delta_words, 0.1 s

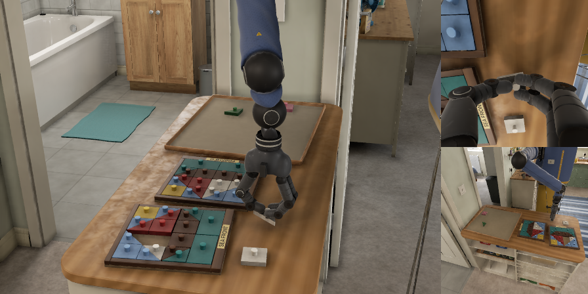R 99 742 1233, -1 100 0, 95 1 -32, 2, tips 0 -15 158, 15 9 160, -15 9 160. Base. Camera 777, -1 42 91, 100 2 0

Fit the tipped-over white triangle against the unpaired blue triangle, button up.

R left 18 up 19 near 4 tipaway 0 close 2t500502499i500498499m500498499 B500500500
